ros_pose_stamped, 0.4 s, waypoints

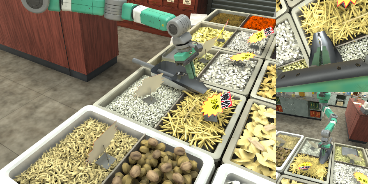R 723 161 57, 36 5 -93, -17 -98 -11, 5. Base. Camera 1013 -739 596, -44 70 -57, 85 53 0
pose: {position: {x: 0.7229, y: 0.1612, z: 0.0567}, orientation: {x: -0.979, y: 0.092, z: -0.179, w: 0.042}}
gripper: {position: 0.0054}
base: {forward: 0.0000, left: 0.0000, turn_left: 0.000}

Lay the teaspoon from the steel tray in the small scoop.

pose: {position: {x: 0.7236, y: 0.1655, z: 0.0316}, orientation: {x: -0.979, y: 0.092, z: -0.179, w: 0.041}}
gripper: {position: 0.0005}
base: {forward: -0.0002, left: 0.0000, turn_left: 0.000}
